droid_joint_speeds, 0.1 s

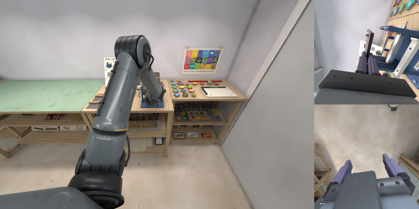R joints -18 139 35 110 -78 45 138, 420 -331 260, 0 0 -100, 0 -100 0, 94. L joints -19 142 -53 113 -45 -58 -55, 222 847 234, 11 99 0, 0 0 -100, 8. Torso joints 559. Base. Head 83 36. Camera 171 86 603, 10 80 -59, 99 -12 0

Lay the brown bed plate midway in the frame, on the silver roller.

[0.00, 0.00, 0.00, 0.00, 0.00, 0.00, 0.00, 0.00, 0.01, 0.00, 0.00, 0.00, 0.00, 0.00, -0.01, 1.00, 0.000, 0.000, 0.000, 0.00, 0.00, 0.00]
